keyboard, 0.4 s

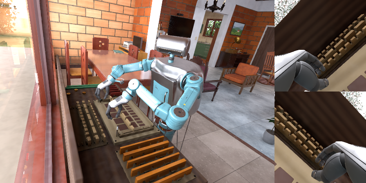R -186 505 972, -3 100 -1, -89 -3 -46, 22, tips 15 28 124, 24 66 126, 7 65 126. L -73 505 754, -3 100 -1, 89 3 46, 22, tips 15 -29 124, 24 -65 126, 7 -65 125. Base. Camera 586, 5 40 92, 99 -13 0

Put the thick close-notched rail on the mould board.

R> a80 f4 s41 i1 l1 L> a80 f4 s41 l1
